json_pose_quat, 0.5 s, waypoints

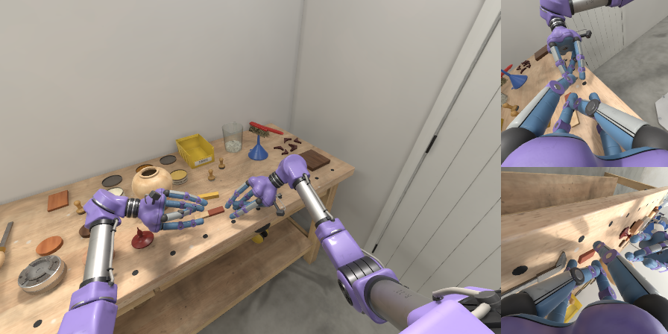R 668 -239 40, 18 74 -65, 47 52 72, 0, tips 0 28 160, 32 5 190, -1 36 190, -36 -1 191. L 645 -88 115, -16 -92 -35, -95 4 32, 0, tips 0 -27 160, 32 -5 189, -1 -36 190, -32 -4 189. Camera 100 -36 667, 74 -34 -58, -41 -91 0
{"right": {"position": [0.668, -0.239, 0.040], "rotation": [0.022, -0.259, -0.870, -0.419], "gripper": 0.000, "thumb": [0.000, 0.028, 0.160], "index": [0.032, 0.005, 0.190], "middle": [-0.001, 0.036, 0.190], "ring": [-0.036, -0.001, 0.191]}, "left": {"position": [0.645, -0.088, 0.115], "rotation": [0.493, 0.630, -0.528, 0.285], "gripper": 0.000, "thumb": [0.000, -0.027, 0.160], "index": [0.032, -0.005, 0.189], "middle": [-0.001, -0.036, 0.190], "ring": [-0.032, -0.004, 0.189]}}

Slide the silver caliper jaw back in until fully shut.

{"right": {"position": [0.631, -0.260, 0.123], "rotation": [0.023, -0.259, -0.870, -0.419], "thumb": [0.000, 0.029, 0.159], "middle": [-0.001, 0.034, 0.189], "ring": [-0.033, 0.003, 0.190]}, "left": {"position": [0.644, -0.088, 0.115], "thumb": [0.000, -0.029, 0.159], "index": [0.032, -0.006, 0.189], "middle": [-0.001, -0.034, 0.190], "ring": [-0.032, -0.004, 0.190]}}
